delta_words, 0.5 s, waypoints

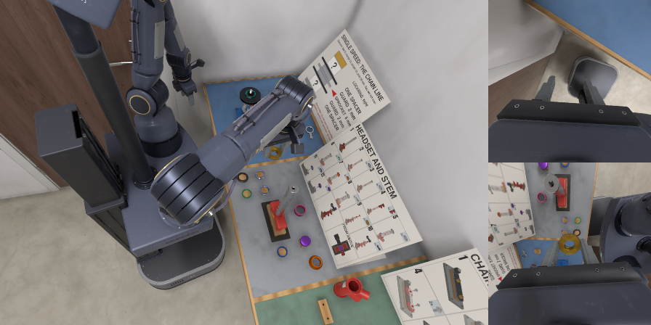R 146 670 433, 0 100 0, -94 0 -34, 41. L -158 933 852, 5 100 4, 58 0 -81, 56. Base. Camera 995, 8 86 50, 100 -9 0

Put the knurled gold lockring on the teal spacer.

R left 6 down 4 away 65 ccw 27 close 12 L right 0 B500500500
